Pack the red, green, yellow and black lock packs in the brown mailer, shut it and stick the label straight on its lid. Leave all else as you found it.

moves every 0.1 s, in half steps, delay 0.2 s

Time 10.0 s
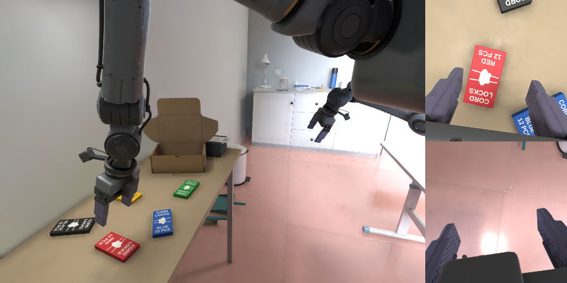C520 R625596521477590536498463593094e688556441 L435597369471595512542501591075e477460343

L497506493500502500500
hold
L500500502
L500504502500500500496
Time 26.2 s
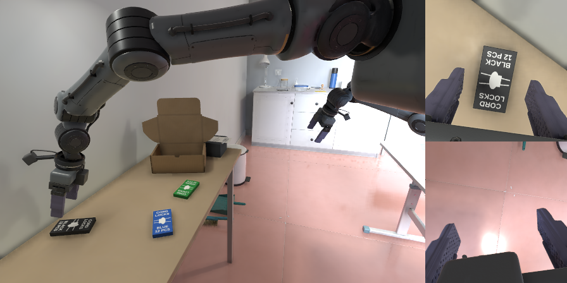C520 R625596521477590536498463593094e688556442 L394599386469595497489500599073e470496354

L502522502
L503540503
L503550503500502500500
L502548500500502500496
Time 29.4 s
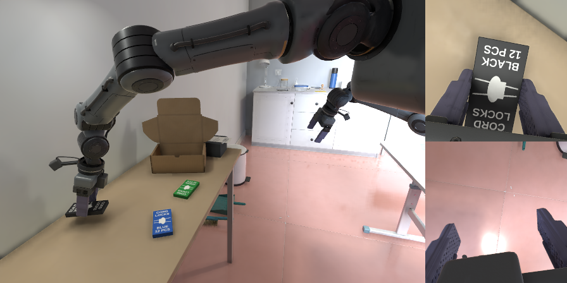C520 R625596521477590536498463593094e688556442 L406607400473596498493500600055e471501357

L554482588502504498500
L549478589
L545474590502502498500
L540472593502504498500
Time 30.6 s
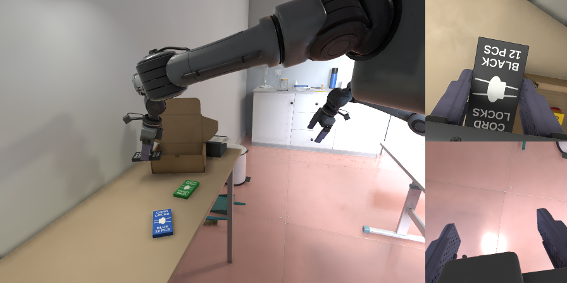C520 R625596521477590536498463593094e688556442 L437590460472596508501491600055e475511386

L562514580502502502500
L565528574500502502500
L562548561495500503500
L555564547491500502500
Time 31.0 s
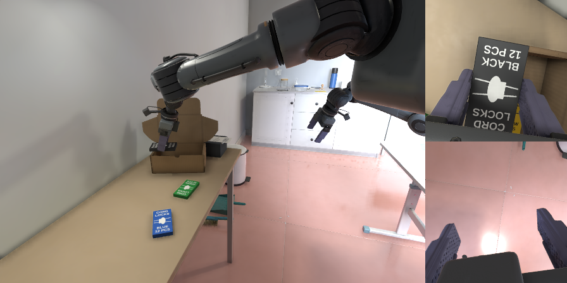C520 R625596521477590536498463593094e688556442 L450591478471595511503490599055e482515401

L538564531491498502500
L521558515491498502500
L509546504492498500500
L504532501494498501514
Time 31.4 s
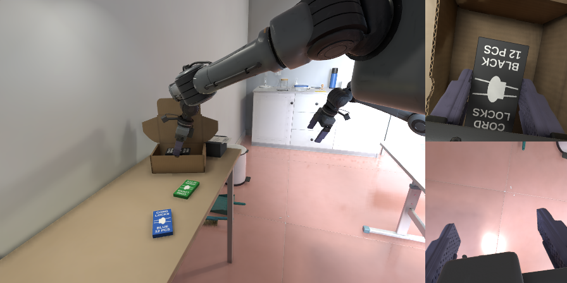C520 R625596521477590536498463593094e688556442 L461604488469595504502496600055e493520414

L500516500
hold
hold
L500500500
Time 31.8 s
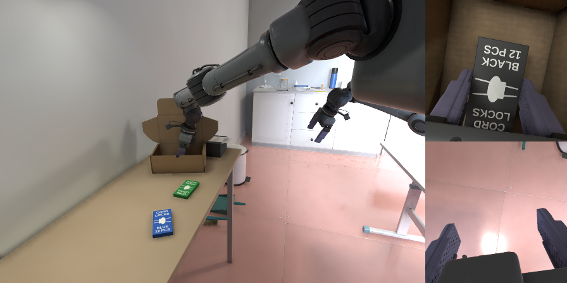C520 R625596521477590536498463593094e688556442 L462610488469595501501500600068e497521418

hold
hold
hold
L500480500502510498500
L500460502506520499500
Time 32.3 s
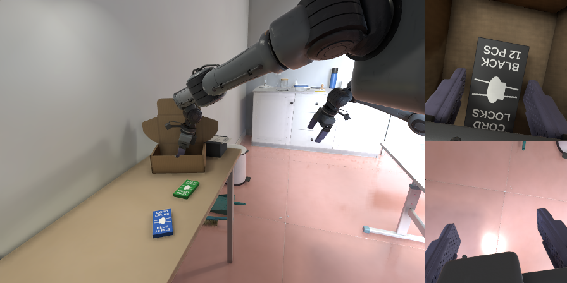C520 R625596521477590536498463593094e688556442 L462610488469595501501500600069e497521418

L495446497508526502500
L498442491506532501500
L499444487506534501500
L500452484504534501500
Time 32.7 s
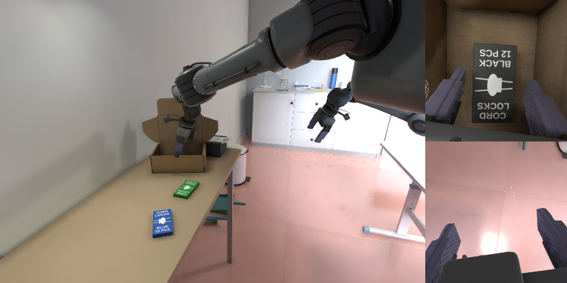C520 R625596521477590536498463593094e688556442 L461599487469594511521495598069e487518407

L499460477502536502500
L501468476500536502504
L504478472500534502500
L507486471498534502500
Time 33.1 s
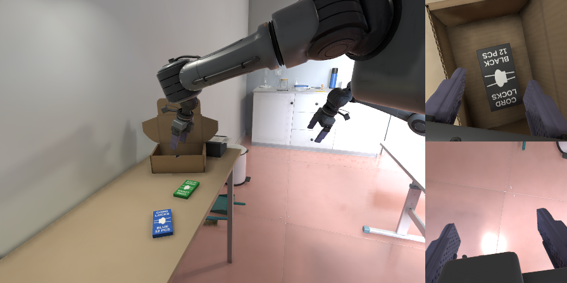C520 R625596521477590536498463593094e688556442 L461590483472594521546494589069e479514395

L509494471496536501500
L511500472496536501500
L513506470496534501500
L516510467496534501500
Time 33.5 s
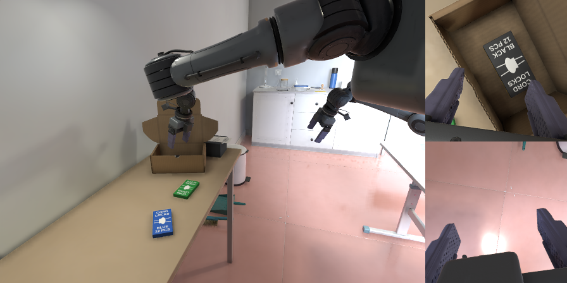C520 R625596521477590536498463593094e688556442 L463588476477594526568497573073e475511386

L516514465498536502500
L514512464498536502500
L513512462496536501500
L513510462496534499500
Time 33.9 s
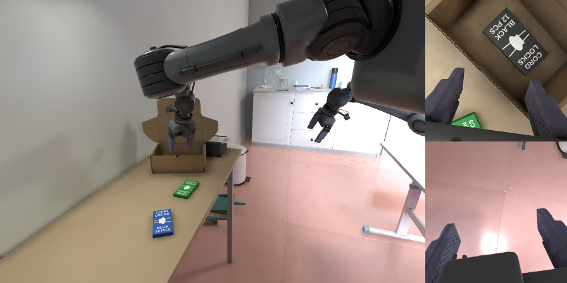C520 R625596521477590536498463593094e688556442 L467591469483594529586500552073e473508377

L513508462498534500500
L513508460500536502500
L514510458500536500500
L512510458498534500500
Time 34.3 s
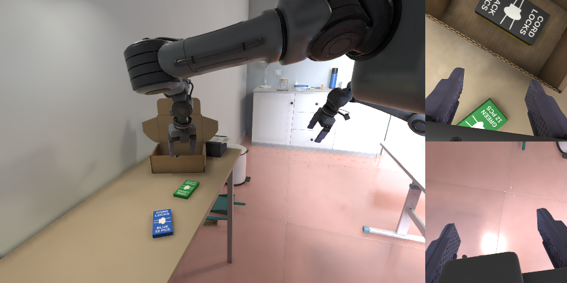C520 R625596521477590536498463593094e688556442 L469593460490595531596501527073e471504368

L511510459498534500500
L513510460498536500500
L514510458500536500500
L514514458500536498500
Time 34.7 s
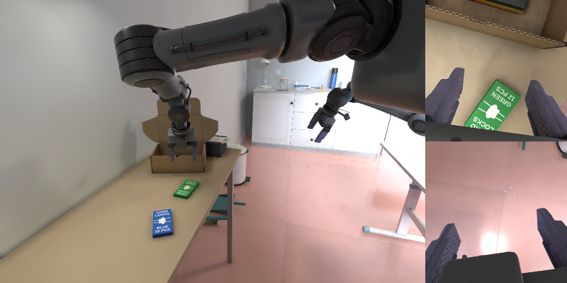C520 R625596521477590536498463593094e688556442 L472595451499595531600501500073e470499361

L514514458498536498500
L513512460498534498500
L510510465500528498500
L509508471500522498500
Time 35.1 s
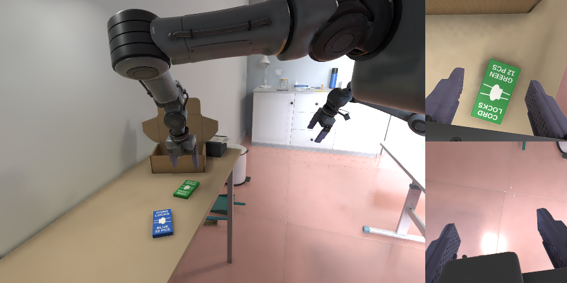C520 R625596521477590536498463593094e688556442 L475598441508595529596500473073e470495356

L504504484500512500500
L501502496500504500500
hold
L500500500
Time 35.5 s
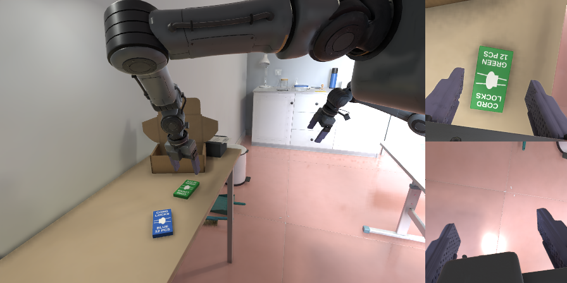C520 R625596521477590536498463593094e688556442 L476599437512595529593500462073e470493354

L500502500500500500496
L498520500500498500500
L498540500
L500550498500498500496
L498548500500498500496
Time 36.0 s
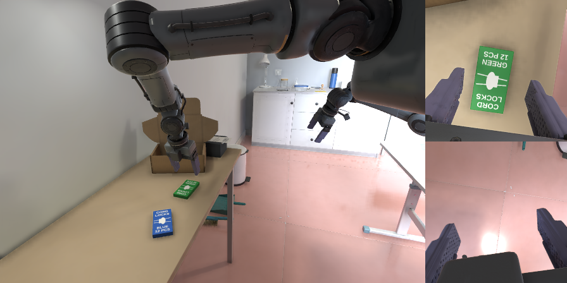C520 R625596521477590536498463593094e688556442 L476602437512595529593500463069e470495355

L498542500500500500496
L498536500500500500496
L498534498500500502497
L500532498
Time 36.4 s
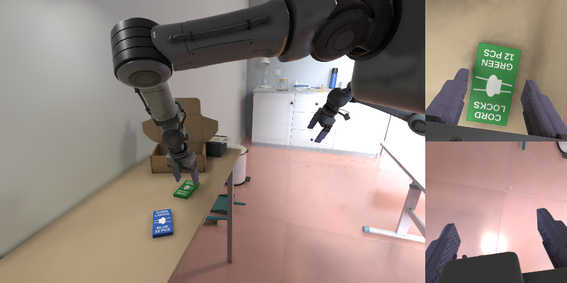C520 R625596521477590536498463593094e688556442 L476612437512595529593499464061e470501358

L500520498500500500500
hold
hold
L500498500500500500496
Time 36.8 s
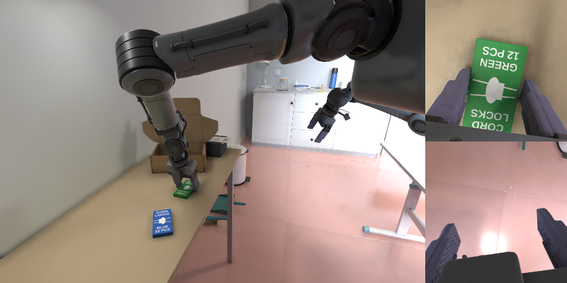C520 R625596521477590536498463593094e688556442 L476617437511595528593500464060e471503359

hold
L500500502500500500496
hold
hold
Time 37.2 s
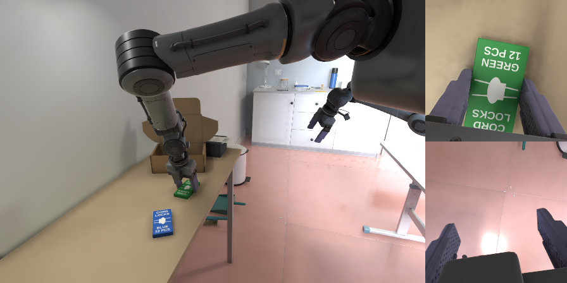C520 R625596521477590536498463593094e688556442 L476617437511595528593500464056e471503359

hold
L498480502500490500506
L495458503500478502500
L486446507499470504500
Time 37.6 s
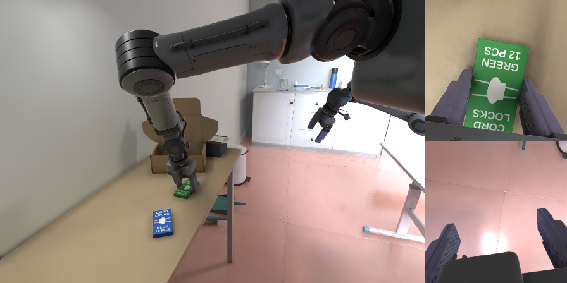C520 R625596521477590536498463593094e688556442 L476616437511595529594500466055e471502359

L483442512500466502500
L479444520500464502500
L475452521500464502500
L473458527502464500500
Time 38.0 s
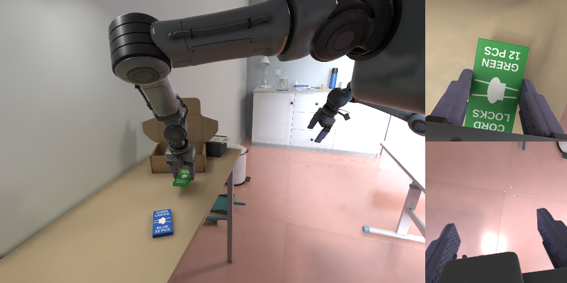C520 R625596521477590536498463593094e688556442 L472604440501595530600502491055e470497356

L473464527502464500500
L477468530500464500500
L478474532500464500500
L481480537502464498500
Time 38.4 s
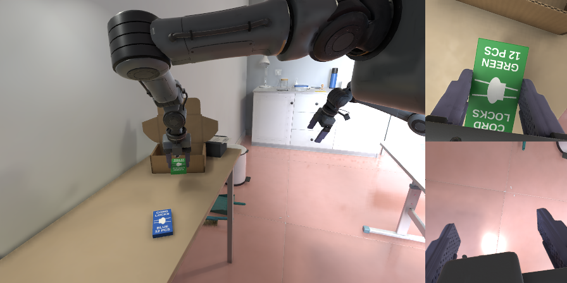C520 R625596521477590536498463593094e688556442 L466595446492595530598502519055e470497358

L483482537504464499500
L485484540502464498500e502516537
L488486542502462498500
L489486549504464499500
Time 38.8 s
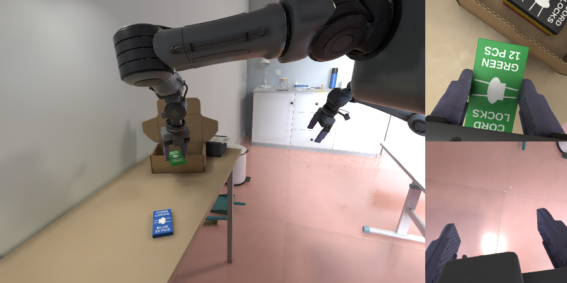C520 R625596521477590536498463593094e688556441 L462591454485595528589500546055e470501364

L489490549505464497500
L488490553505464497500
L490492555505464497500
L493494556504464499500
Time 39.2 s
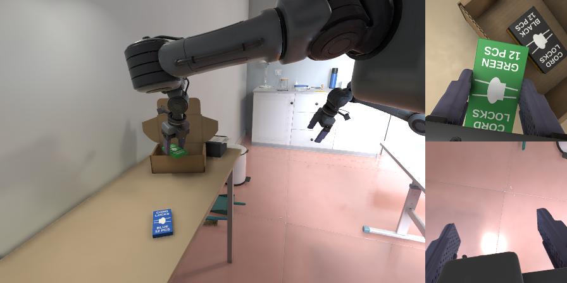C520 R625596521477590536498463593094e688556441 L460588465480594527573496569055e472506375

L496498554504464499500
L501506551502464498500
L501512548502464498500
L504518544500464500500
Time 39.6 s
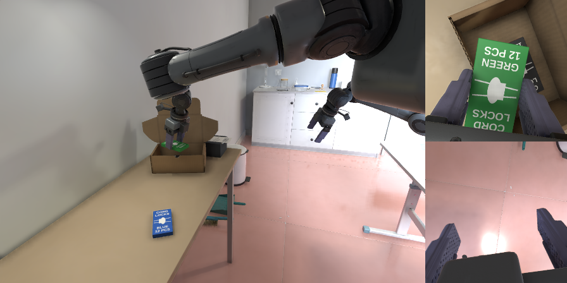C520 R625596521477590536498463593094e688556441 L459588477474594523551493586055e476511389

L506526538498464500500
L507538532496464499500
L507546524494464499500
L507548516494468499500
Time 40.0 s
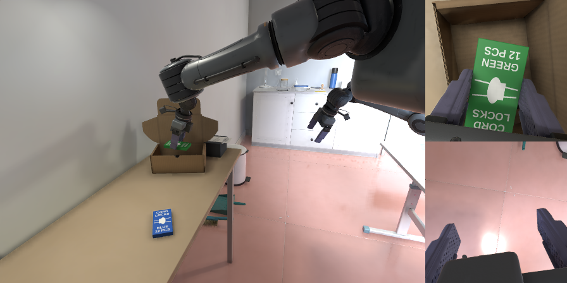C520 R625596521477590536498463593094e688556441 L460594486470594514525494597055e484516404

L505546507494474501500
L502538502494480501500
L500530500496486499514
L500516498498494500500
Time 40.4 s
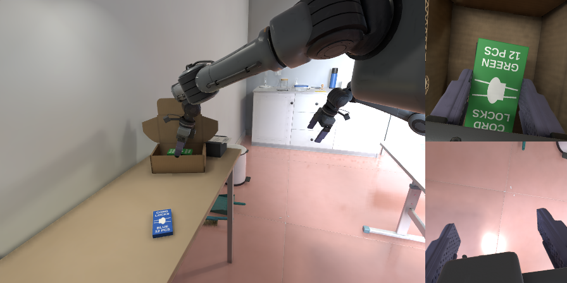C520 R625596521477590536498463593094e688556441 L461604488469595503504499600055e494519416

hold
L498500500
hold
hold
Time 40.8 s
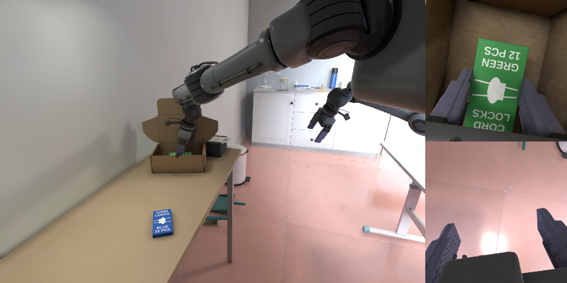C520 R625596521477590536498463593094e688556441 L461606488469595501501500600066e495519417

hold
hold
L498470498504500499500
L495440493511502496500
L485430476514504493500
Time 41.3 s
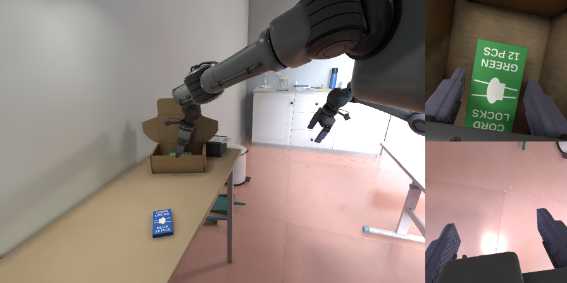C520 R625596521477590536498463593094e688556441 L461606488469595501501499600069e493519416

L478434460510504490461
L477446456502502484500
L479464456492498480500e480462489
L473494457491498477500e486462499
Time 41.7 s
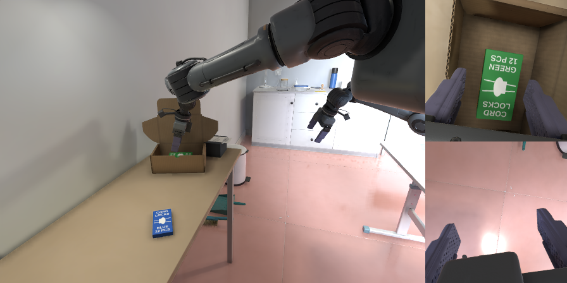C520 R625596521477590536498463593094e688556441 L458591482475596510503491600069e483514403

L465520457493498476500e493478503
L470526460493498476500
L482518471490500479500
L492506488492500488500
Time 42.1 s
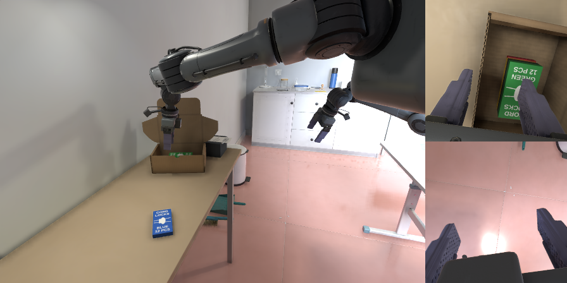C520 R625596521477590536498463593094e688556442 L451591472492600504500496600041e482509404

hold
L500502498500500500500
hold
hold
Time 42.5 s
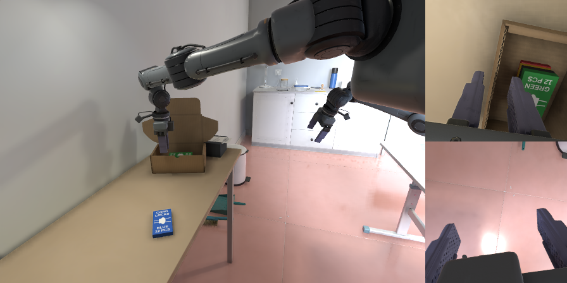C520 R625596521477590536498463593094e688556442 L450592470500600500500500600030e484508408

L500514502
L500530502
L500540500
L500540500
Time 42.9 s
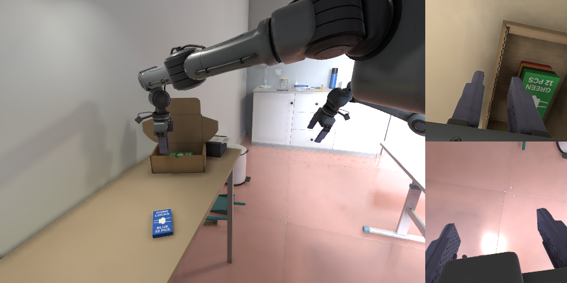C520 R625596521477590536498463593094e688556442 L450595470500600500500500600030e485509409

L500538502
L498534502
L500520500500502500500
hold
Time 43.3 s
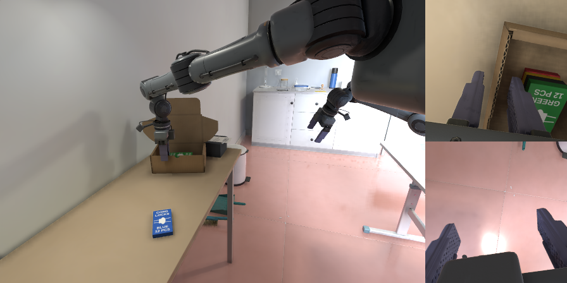C520 R625596521477590536498463593094e688556442 L450603470500600500500500600030e489512413

hold
L498500500500500500470
L500500500
hold
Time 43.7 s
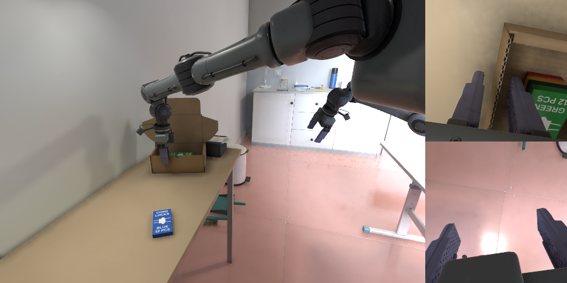C520 R625596521477590536498463593094e688556442 L449605470500600500501500600030e489513414

hold
hold
hold
L502500498500498500500
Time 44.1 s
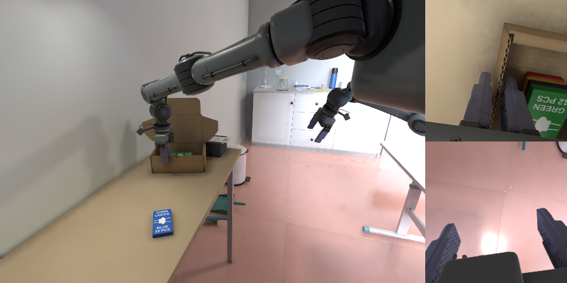C520 R625596521477590536498463593094e688556442 L449605470500600500501500600007e489513414

L513500489500490500500
L526500477500480500500
L535500463500472500500
L542500458500466500500
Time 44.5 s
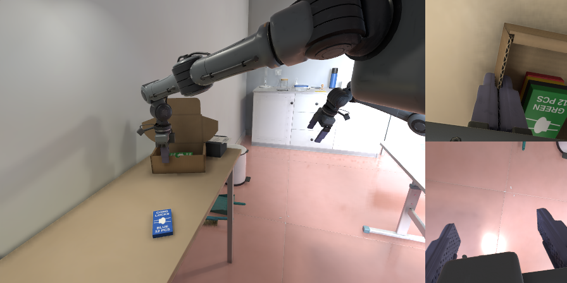C520 R625596521477590536498463593094e688556442 L451605468500600500496500600006e485514406

L548500460500464500500e472502432
L549500464500464500500e476490443
L549500464500464498500e478484452
L549500464500464498500e482486461
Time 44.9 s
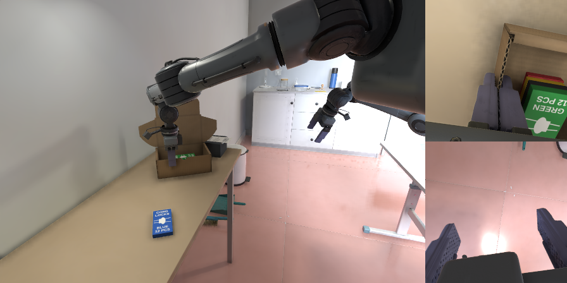C520 R625596521477590536498463593094e688556441 L461605459499600500470500595006e478515391

L548500468500464498500e486486464
L550500470500464498500e489490469
L552500471500462498500
L549500472500462498500
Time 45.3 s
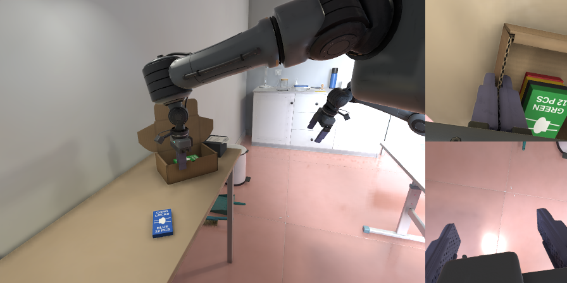C520 R625596521477590536498463593094e688556441 L471605452499600500445499583006e475512382

L549500476500464498500
L548500478500464498500
L550500481500464498500
L546500480500464498500
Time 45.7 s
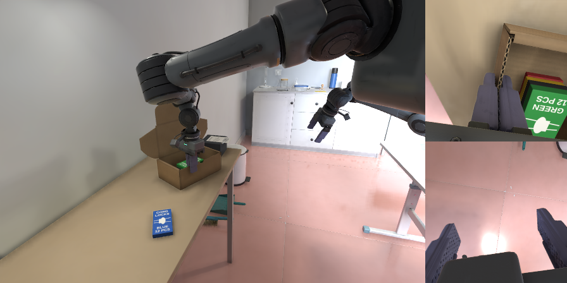C520 R625596521477590536498463593094e688556442 L482605446499600500424499564006e474512377

L538500484500468498500
L529500488500476498524
L517500496500486498500
hold
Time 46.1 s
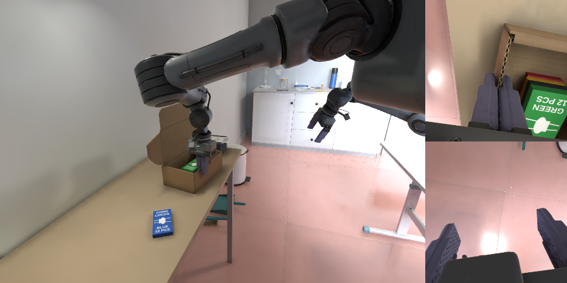C520 R625596521477590536498463593094e688556442 L492605442499600500410500543006e474513376

hold
hold
hold
hold
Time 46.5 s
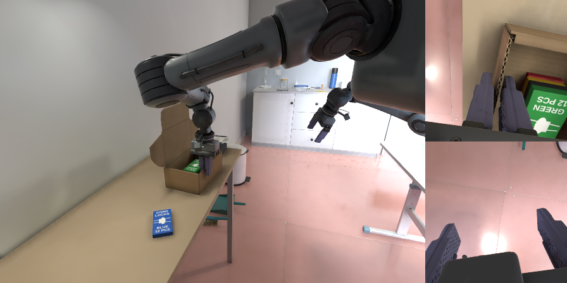C520 R625596521477590536498463593094e688556442 L493605442500600500408500540027e474513376

hold
R491484523500500502500 L500476502504502501500
R482466545499502504500 L498450508508504502500
R475456556 L492434527513504499500
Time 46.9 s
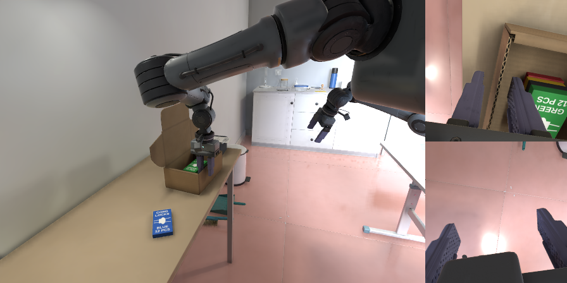C520 R624595522476590536498463593094e687555443 L493603441500600501408500540030e473512375

R476460550500502502500 L491434541515504497500
R487476528 L499448549514504493500
R498492508 L511466558512502491500
R502500500 L534478565514502491500
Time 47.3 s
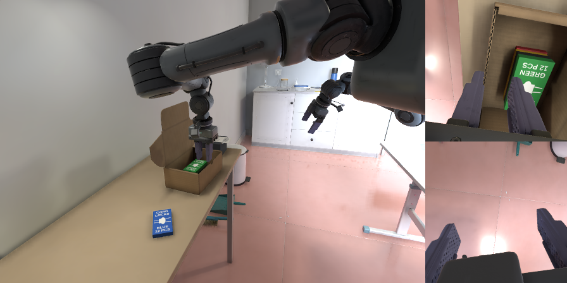C520 R620587532475590536500463593094e681549452 L492589450502599511410497543030e472507373

R500500500502500502500 L554482570517504489500
L561484575517504488500
R502500500500500500500 L559486581518502486500
L559486585520502486500
